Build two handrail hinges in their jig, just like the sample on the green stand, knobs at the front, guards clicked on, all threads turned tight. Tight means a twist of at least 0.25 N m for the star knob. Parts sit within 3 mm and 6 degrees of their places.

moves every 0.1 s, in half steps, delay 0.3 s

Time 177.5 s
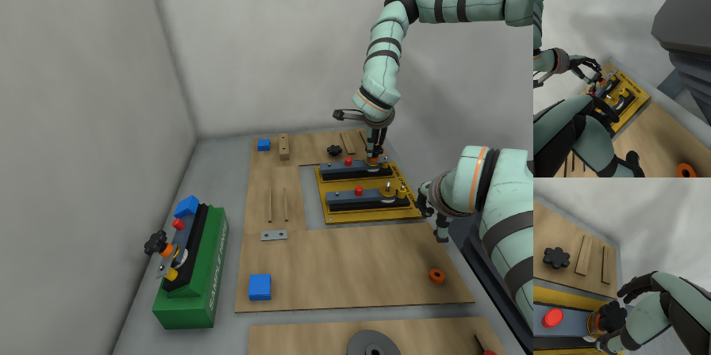C538 R556605407500600500555500583058t513504605i520574606m506575605e576530442 L558602335501600500498500400030t513490591i513431591m505464562e551554239

Rt500503500i500495500m500495500
R501498499500498500500t500503500m500495500
Rt500504500i500495500m500495500
R503496500501498501500t500504500i500495500m500495500
Rt500504500i500494500m500495500
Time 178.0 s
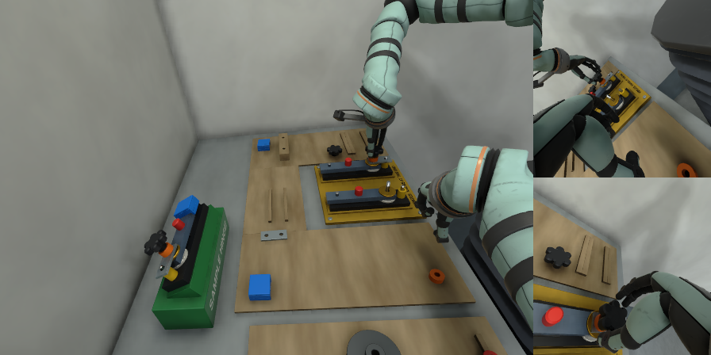C538 R556605407500600500554500584046t513509605i520568606m506567605e576530442 L558602335501600500498500400030t513490591i513431591m505464562e551554239

R501498499500504500500t500499500i500494500m500495500
R501498499500522500500i500494500m499500500
R503496497500544500500t500506499i499497499m500498499
R503498497500570500500t502517497i499494498m500493497
R503498497500592500500t503525495i498491497m500489496
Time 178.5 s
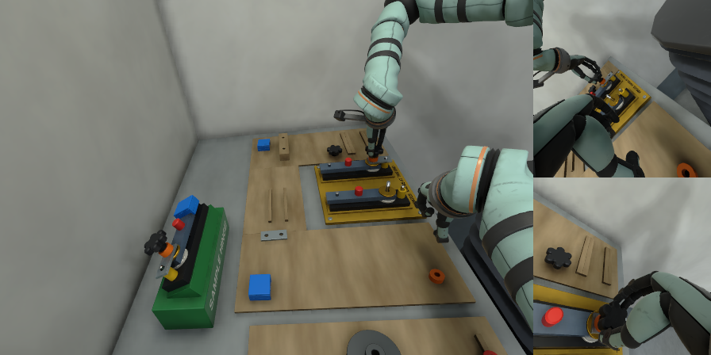C538 R556606407500600500554500584037t513511605i521561606m506561606e576530442 L558602335501600500498500400030t513490591i513431591m505464562e551554239

R504496496500602500500t503520496i499492498m499491497
R504496496500602500500t503521496i499490498m499490497
R503496497500604500500t503523495i499488497m499488496
R503496497500604500500t503524494
R503496497499604501500i498488497
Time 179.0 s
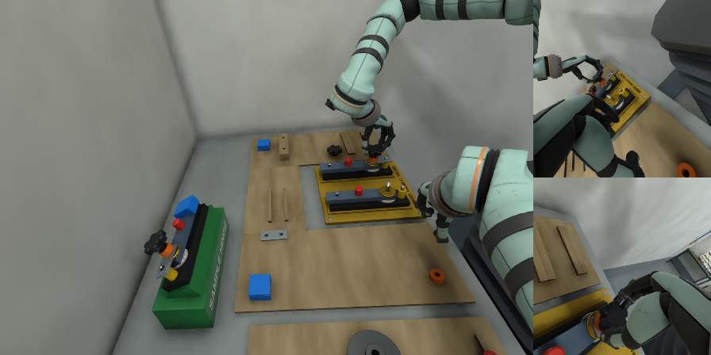C538 R556606406500600500595500530034t512514604i520560605m506561605e577528443 L558602335501600500498500400030t513490591i513431591m505464562e551554239

R501496496499602501500t504524494e552478525
R501496496500602500500
R500496497500604500500
R501496499500604500500
R501496499501604501500
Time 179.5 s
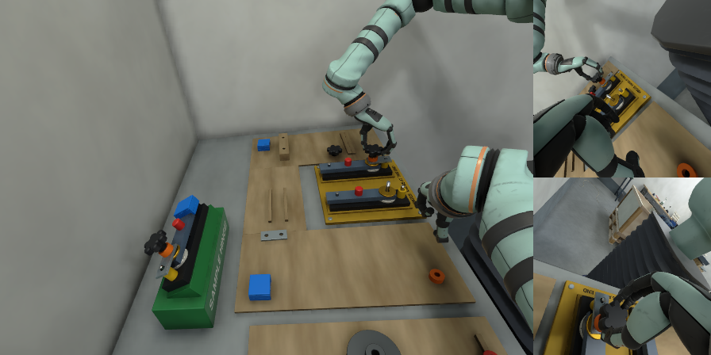C538 R556606406500600500578500438033t512514604i520560605m505560605e589524450 L558602335501600500498500400030t513490591i513431591m505464562e551554239

R501498499501604501500
R503498500499600501500
R503496500499582501500
R503496500501558501500
R503496500500532500500
